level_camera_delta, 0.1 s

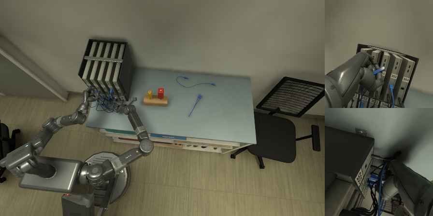R -392 1293 547, -84 0 54, -4 100 -7, 0, tips 16 39 105, 19 54 107, 7 45 63, -10 43 56, -22 42 51. L -438 1083 537, 66 38 64, 43 51 -75, 2, tips 17 -34 107, 19 -56 107, 6 -46 62, -10 -43 55, -22 -42 51. Base. Camera 1354, 1 93 36, 100 -1 0

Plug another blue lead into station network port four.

R508496506501501500500t504510495i503489494m500500500r500500500l500500500 L501501501500500500498t500495498i501506496m500500500r500501500l501501501
